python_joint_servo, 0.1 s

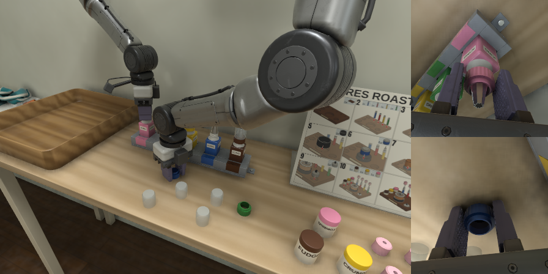R joints -12 4 -63 73 -9 -65 7, 87 24 14, 0 0 -100, 86 -50 0, 33. L joints 48 35 -127 106 27 -55 -134, 211 186 113, 0 0 -100, 87 50 0, 39. Torso joints 727. Base. Camera -349 -199 422, 82 25 -51, 33 -94 6
right.servo_j([-0.203, 0.075, -1.093, 1.283, -0.164, -1.130, 0.116])
right.gripper.move(0.033)
left.servo_j([0.843, 0.612, -2.220, 1.846, 0.466, -0.953, -2.340])
left.gripper.move(0.039)
torso.move(0.727)
base.move(0.000, 0.000, 0.000)

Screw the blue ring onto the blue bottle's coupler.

right.servo_j([-0.203, 0.078, -1.093, 1.286, -0.163, -1.131, 0.115])
right.gripper.move(0.028)
left.gripper.move(0.042)
